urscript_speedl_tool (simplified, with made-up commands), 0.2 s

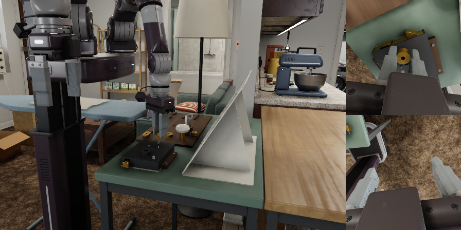R -233 105 564, 1 100 1, -20 1 -98, 94. L -39 281 870, 0 100 1, 64 1 -76, 24. Base. Camera 352, 0 25 97, 100 -1 0

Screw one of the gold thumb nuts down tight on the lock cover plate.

right: speedl(in_tool([0.000, 0.000, 0.000, 0.00, 0.00, 0.00]), a=5)
right: rq_move(0)
left: speedl(in_tool([-0.023, 0.006, 0.022, 0.01, -0.03, -0.15]), a=5)
left: rq_move(255)
set_base([0.000, 0.000, 0.00])
